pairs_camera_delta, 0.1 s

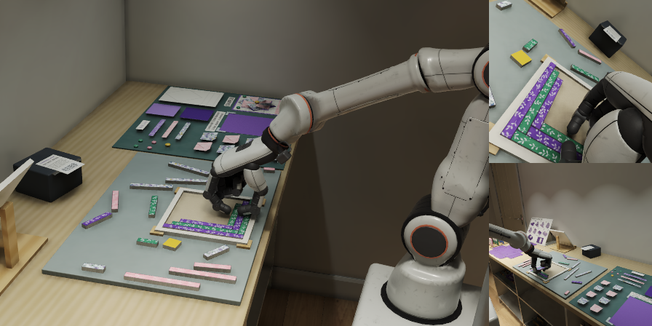R -26 117 1503, -5 90 43, -97 -14 18, 5, tips 23 46 155, 26 81 157, 9 64 89, -15 61 79, -31 60 72. Base. Camera 782, 6 -90 -43

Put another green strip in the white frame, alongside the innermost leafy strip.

position x=-1 y=-8 z=-4 grip=+2 thumb thumb_x=+1 thumb_y=+0 thumb_z=+0 index index_x=+0 index_y=+5 index_z=+0 middle middle_x=+0 middle_y=-3 middle_z=+11 ring ring_x=+0 ring_y=-3 ring_z=+8 little little_x=+1 little_y=-2 little_z=+6 | base forward=+0 left=+0 turn_left=+0.0
